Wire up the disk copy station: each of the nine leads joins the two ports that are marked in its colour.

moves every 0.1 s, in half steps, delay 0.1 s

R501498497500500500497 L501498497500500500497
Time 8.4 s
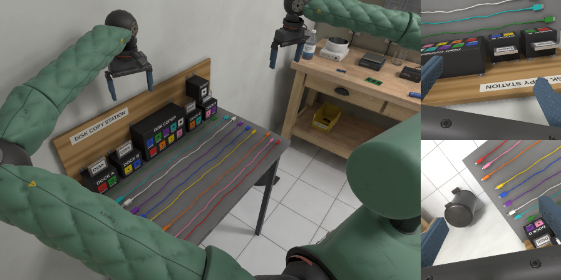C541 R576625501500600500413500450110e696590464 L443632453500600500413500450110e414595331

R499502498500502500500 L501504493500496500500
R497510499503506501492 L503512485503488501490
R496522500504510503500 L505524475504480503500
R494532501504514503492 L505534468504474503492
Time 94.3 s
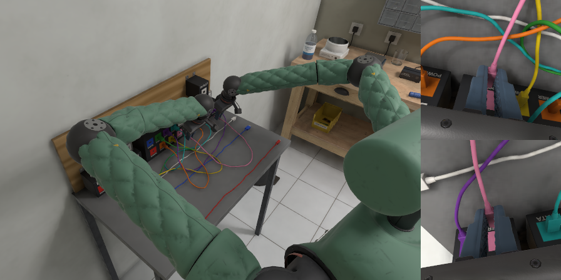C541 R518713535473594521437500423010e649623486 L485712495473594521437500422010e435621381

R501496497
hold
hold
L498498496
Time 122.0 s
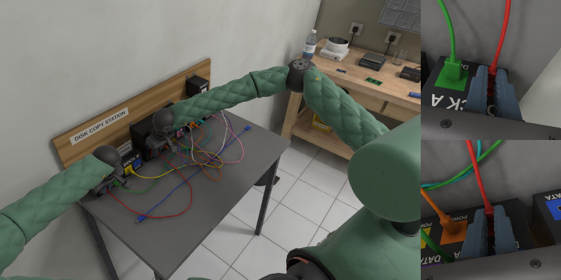C541 R453712469474594521437500422010e586622475 L413713420474594522437500423010e401626290

R493498508
R500498504 L496498502502498504500e500496509
R508496498502500504500 L505498497e501494511
R510496497501500502500 L507496496
L507496496501500502500
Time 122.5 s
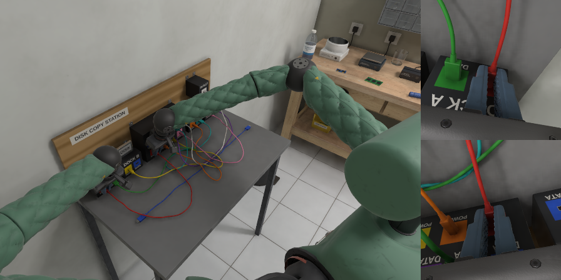C541 R453712469473594521437500422010e587621475 L413713420473594522437500422010e401625290

R507496496
hold
R505494497 L505494497
R505494497500500500500 L505494497500500500500
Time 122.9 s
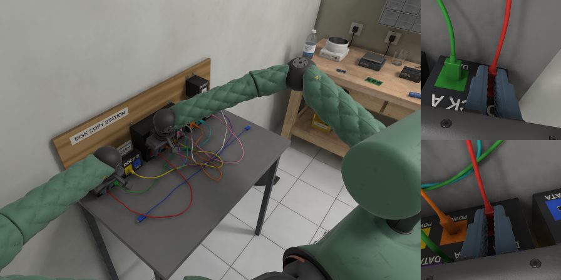C541 R453712469473594521437500422010e588621476 L413713420473594522437500422010e401625289

hold
hold
R505494497500500500510 L505494497500500500510
R505494497500500500508 L505494497500500500508
hold
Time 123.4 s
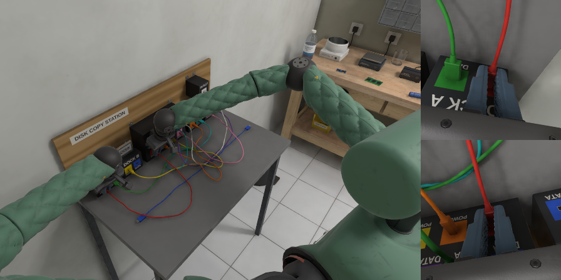C541 R453712469473594521438499422010e588621476 L413713420473594523437500422010e401625289

hold
R504496498
R508488494 L507490496
R514472488499502498500 L512478489499498498503
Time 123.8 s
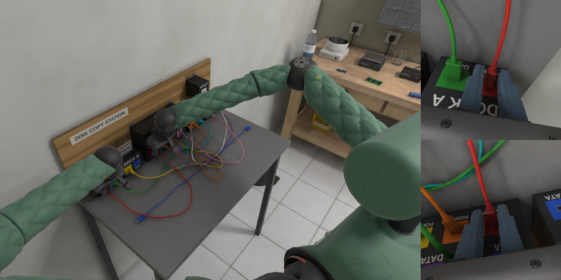C541 R453712469473594521437500422018e588621476 L414713420473594522437500422018e401625289

R525446482499506498500 L522468482499490498500
R533424478500510500500 L531468477500480500506
R547416491500520500500 L533474478500474500500
R564424509500528500503 L533482480498470501500
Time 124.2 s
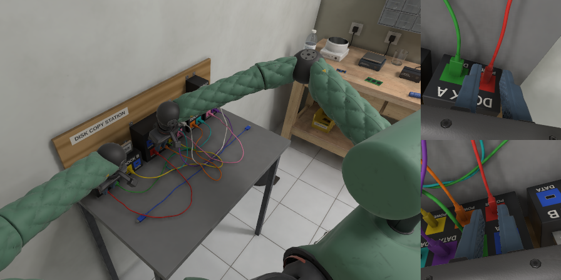C541 R460697465475594524431500428018e595611476 L419707415471594519447501415024e401623287

R575444530500530500500 L529488482498468501500
R583460549500532500504e555474509 L527490483500468500500e500492525
R586470556499534498500e557478508 L526492484500468500500e500492525
R586468556499534498500 L527492483500470500503e502494529
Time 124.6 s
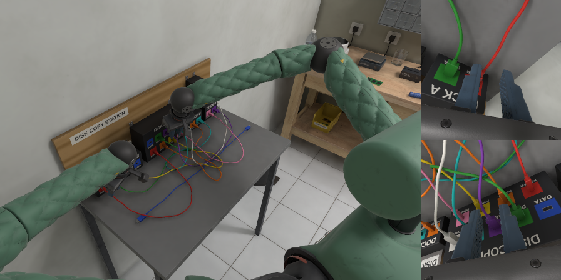C541 R475688473480594528417500444022e605604478 L424705412467594512467500406024e401622290

R588470555500534500500 L527494483500470500500
R589468557500534500500 L525494482500468500500
R588472555500532500503 L526496484500468500500
R588472555502532499500e554490503 L526496484500468500500
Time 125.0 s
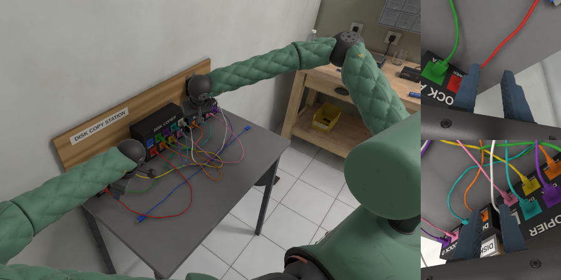C541 R496682487489594532405499470025e625599480 L430705408466594503493501400027e401621294

R586472556502534499500e550490500 L526498484500470500500
R589474557499536498500e553496501 L527498483499468498500
R586482556499534498500e549504503 L526498484497468499500
R586492559500534500500e547506502 L526496484498468501500
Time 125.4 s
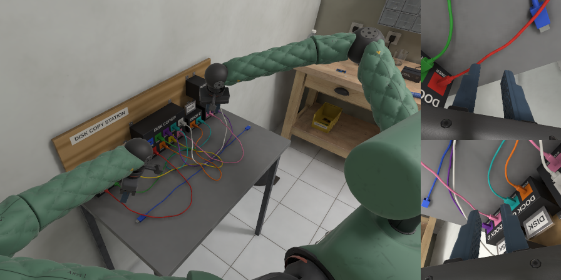C541 R512677498497594534400500492025e636596480 L435705405466594496514500401027e402620296

R584504560500536500500 L526498484500470500500
R584510560500536500500 L528498485500470500500
R581516559500536500500 L526498486500468500500
R581520559500534500500e530520505 L526500486500468500500e502498526
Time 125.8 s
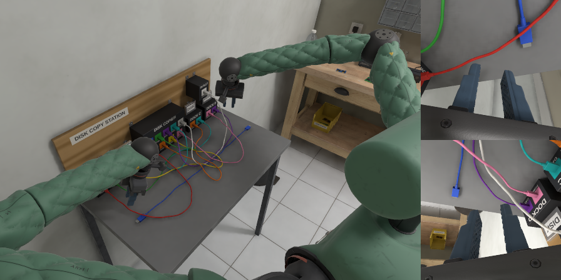C541 R530679511506594533402500518025e649597480 L440705402468594487537500407027e402620300

R577528554502534499500e524520503 L524502485500468500500e502498526
R573538547502534499500e517528507 L524502485500470500500
R560560532500532500500e504538512 L524506485500470500500
R546580518500530500500 L523510488500468500500
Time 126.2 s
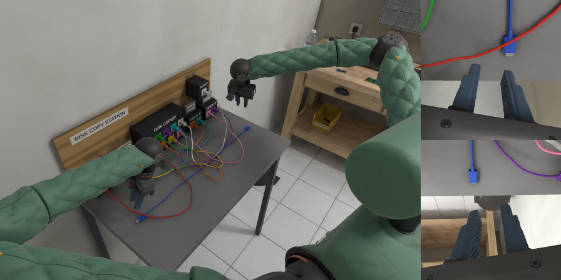C541 R546687523515594531410500543025e658601480 L445706399472594480558500418027e402620303

R534590504500526500500 L519516490500470500500
R530590500500524500500 L518520491500472500500
R522572499500518500500 L514516492500478500500
R517548498500512500500e484526508 L511508494500486500500
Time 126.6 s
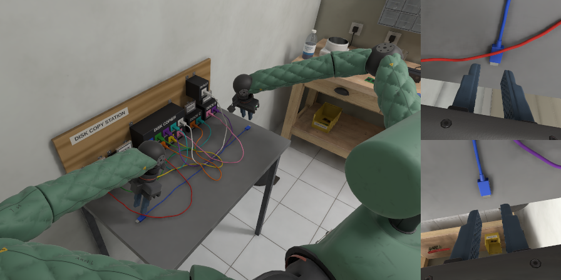C541 R553706525521594527420500560025e659610483 L449710397477594475574500433027e402622305

R510522497 L506502494500492500500
R504506498500502500500
hold
R502498499 L502498499
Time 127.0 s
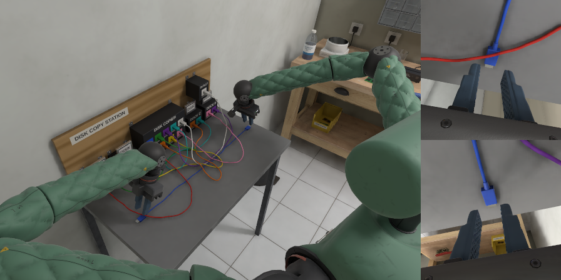C541 R555711525522594526423500563025e658613484 L450711397478594474578500437027e402623306

L502498499
R502502499 L492500489
R502508499 L480504475
R501516497 L477512469
R501520497 L481522474
